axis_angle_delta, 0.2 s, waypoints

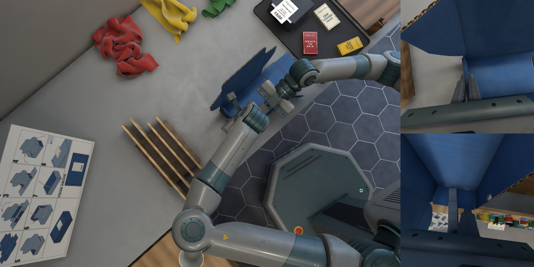R 519 261 839, -17 86 -48, -98 -20 -1, 0. L 568 281 784, 20 4 -98, 20 -98 0, 9. Base. Camera 492 464 1858, 9 -6 -99, -52 -85 0

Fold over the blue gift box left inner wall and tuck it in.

right position: -0.1 0.2 -0.2; rotation: 0.90 -0.07 0.43 0.2
left position: 0.0 -0.1 0.0; rotation: 0.83 -0.55 -0.08 0.3; gripper: 0.5
base: 0.0 0.0 0.0
